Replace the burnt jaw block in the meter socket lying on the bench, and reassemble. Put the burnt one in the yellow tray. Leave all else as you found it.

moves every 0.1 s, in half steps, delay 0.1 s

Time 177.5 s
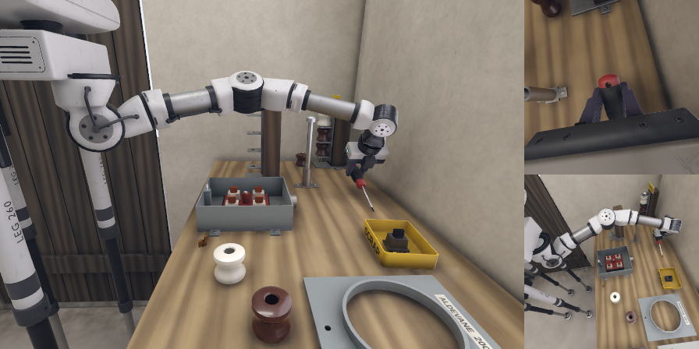C519 R577569453498581559600500504032e490505433

R505540510508500500500
R502532507506500500500
R500524500
R501512498
hold
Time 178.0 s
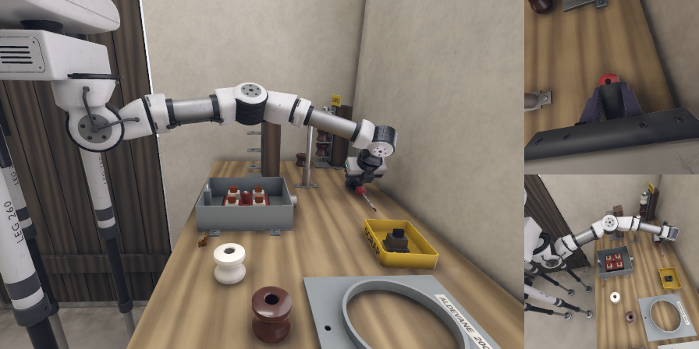C519 R578579456498577564600500504032e492512431

hold
hold
R500502500500500500518
hold
hold
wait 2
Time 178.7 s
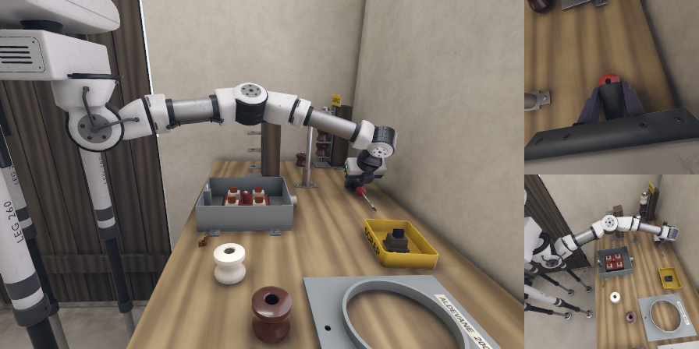C519 R578579456498577564600500503043e492512431

hold
R500494500
R500476500
R500454500
R500446500
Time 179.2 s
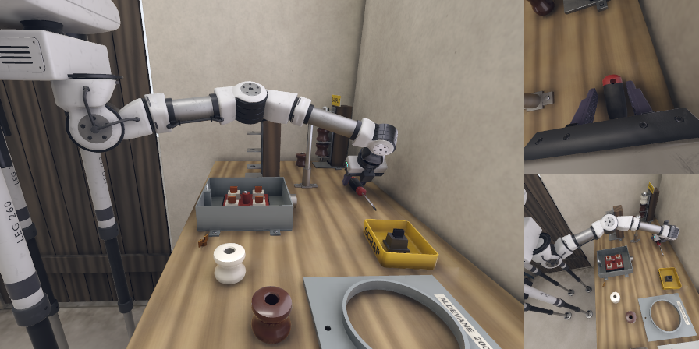C519 R578576456498577564600500503049e492511431

R500454500
R500472500
hold
hold
hold
R502484473494516500500
